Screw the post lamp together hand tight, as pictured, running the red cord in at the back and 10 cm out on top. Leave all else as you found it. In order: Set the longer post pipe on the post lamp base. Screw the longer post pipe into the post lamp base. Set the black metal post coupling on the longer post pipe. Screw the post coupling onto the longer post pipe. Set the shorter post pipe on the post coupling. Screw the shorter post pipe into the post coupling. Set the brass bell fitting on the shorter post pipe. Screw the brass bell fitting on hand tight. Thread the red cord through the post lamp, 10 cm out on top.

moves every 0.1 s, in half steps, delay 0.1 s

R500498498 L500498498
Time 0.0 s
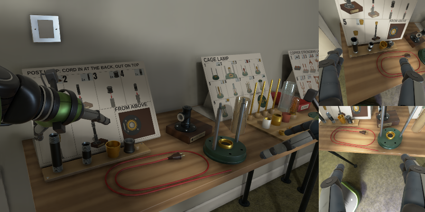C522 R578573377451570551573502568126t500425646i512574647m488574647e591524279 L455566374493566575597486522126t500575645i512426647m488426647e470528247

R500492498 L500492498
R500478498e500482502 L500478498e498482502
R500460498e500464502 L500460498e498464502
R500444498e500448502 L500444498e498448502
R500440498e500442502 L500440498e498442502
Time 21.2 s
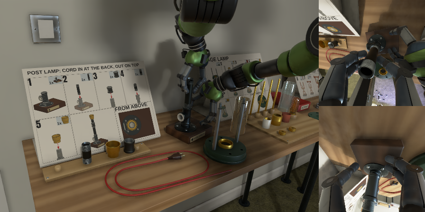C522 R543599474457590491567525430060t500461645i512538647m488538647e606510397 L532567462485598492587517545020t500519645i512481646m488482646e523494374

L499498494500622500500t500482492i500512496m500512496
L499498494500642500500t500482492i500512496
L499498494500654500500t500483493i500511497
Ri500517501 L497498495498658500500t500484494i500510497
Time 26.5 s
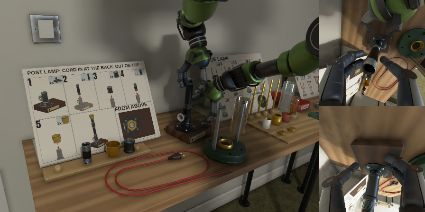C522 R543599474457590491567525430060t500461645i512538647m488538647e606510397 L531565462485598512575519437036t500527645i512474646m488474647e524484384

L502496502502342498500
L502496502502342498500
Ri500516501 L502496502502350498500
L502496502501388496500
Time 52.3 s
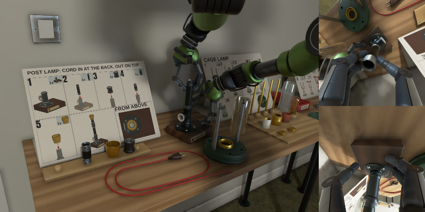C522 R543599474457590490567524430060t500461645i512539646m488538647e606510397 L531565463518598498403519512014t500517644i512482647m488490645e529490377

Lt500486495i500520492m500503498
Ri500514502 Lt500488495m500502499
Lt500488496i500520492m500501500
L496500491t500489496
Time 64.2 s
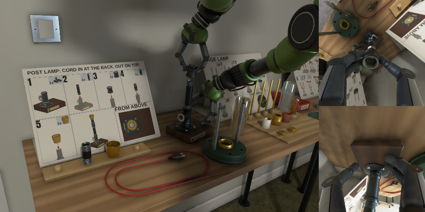C522 R543599474459590490567523430060t500461645i512538647m488538647e594507396 L531548462500600500405500531028t500522644i512477646m488477646e526479374

L498510500
L496518501500500498500
L496522501
L498520500t500483494i500514495
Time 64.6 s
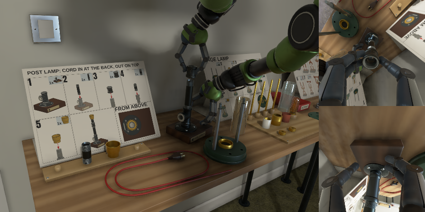C522 R543599474459590490567523430060t500461645i512538647m488538647e594507396 L531549462500600500405500531028t500522644i512477646m488477646e526479375

L500516500
L500512500500502500500
Ri500514501 L500508500500516500500
L500506502500534500500
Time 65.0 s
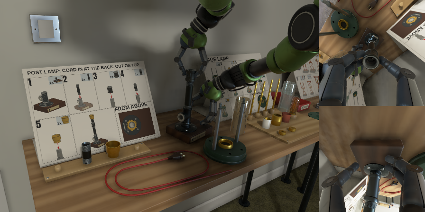C522 R543599474459591490568523430060t500461645i512538647m488538647e594507396 L531552462501600500405501531028t500522644i512477646m488477646e526478375

Ri500514501 L500506502500570500500
L500506502500600500500
L500506502500624500500
L500506502502636500500
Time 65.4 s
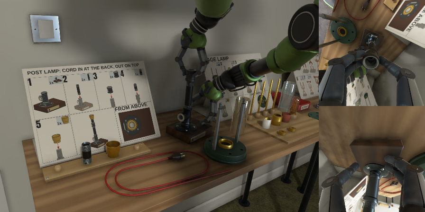C522 R543599474459591490568523430059t500461645i512538646m488538647e594507396 L531552462501600499418501557028t500522644i512477646m488477646e524485370

L502506502502640500500
L502504502502634500500
L500494502504600499500
L500486500
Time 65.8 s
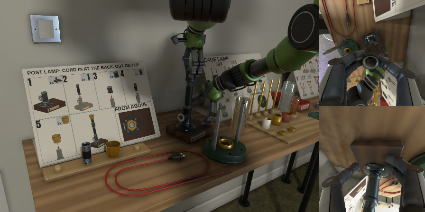C522 R543599474459591490568523430059t500461645i512538646m488538647e594507396 L531552462500600498476502597028t500522644i512477646m488477646e518494362

Ri500515502 L500484500t500482493i500515495m500517494
L500486500502510500500
hold
hold
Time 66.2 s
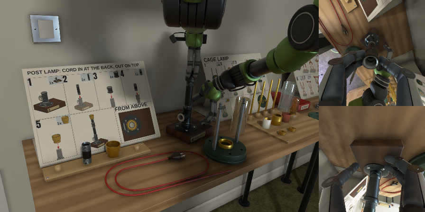C522 R543599474459590490567523430060t500461645i512538646m488538647e594507396 L531552462500600499501501600028t500522644i512477646m488477646e516496360

Ri500514502
hold
L500490500t500486496i500511497m500513496
L500496500500496500500t500495499i500504499m500504499
L500502500498486500500t500501500i500499500m500499500
L500504500489450498500t500502500i500498500m500498500
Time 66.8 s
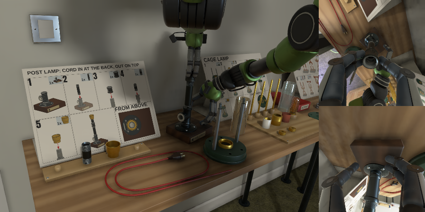C522 R543599474459590490567523430060t500461645i512538646m488538647e594507396 L531551463500600499501501600029t500523645i512476646m488476646e516496360

Ri500514502 L498506500481410496500t500503500i500497500m500498500
L496506501474378491500t500504500i500496500m500497500
L494506501473362487500t500506500i500495500m500496500
L492502502474356483500t500506500i500497500
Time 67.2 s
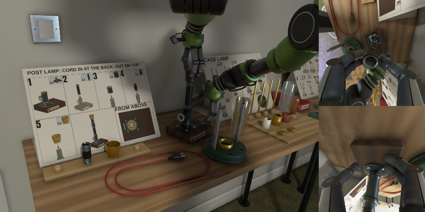C522 R543599474459590490568523430059t500461645i512538646m488538647e594507396 L531552462506599490457512589037t500527645i512472646m488473647e518490366

L492500500479354480500t500504500
L491500498486352483500
Ri500515502 L495500495494352489500
L496500493497354495500t500500501i500499500
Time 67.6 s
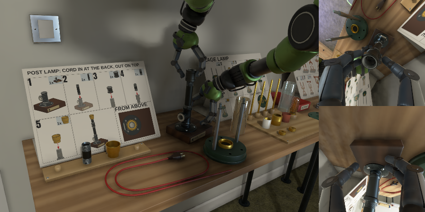C522 R543599474459590490568523430060t500461645i512538646m488538647e594507396 L531552462525596492409527532044t500532645i512470646m488470647e519477377

L498500492500354498500
L498500492498354500500
L501500494498354500500
L501498494498354500500
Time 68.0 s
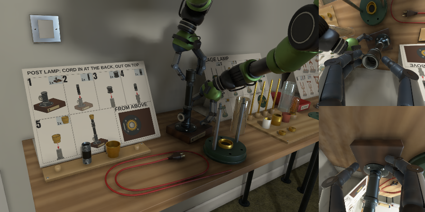C522 R543599474459590490568523430060t500461645i512538646m488538647e594507396 L531553462525596513414528458044t500532646i512470646m488470647e519475379

L503500493498354500500
L503498495498354500500
L503500495498354500500
L503500495498354500500
